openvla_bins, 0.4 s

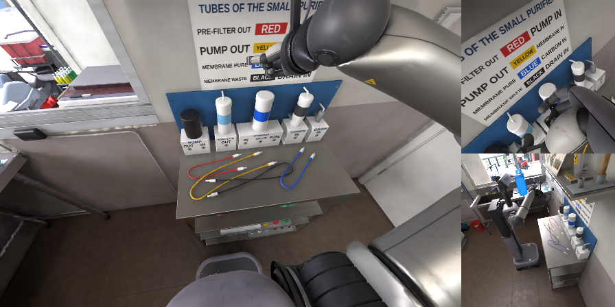R 56 -200 344, -73 -15 66, 68 -28 68, 22, tips 14 15 91, 14 62 91, 6 37 63, -9 34 56. Base. Head -8 52. Camera 607, 0 -62 -79

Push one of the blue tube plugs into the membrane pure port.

169 155 182 85 167 143 58 127 127 128 128 127 128 128 128 128 128 128 128 128 128 128 128 128
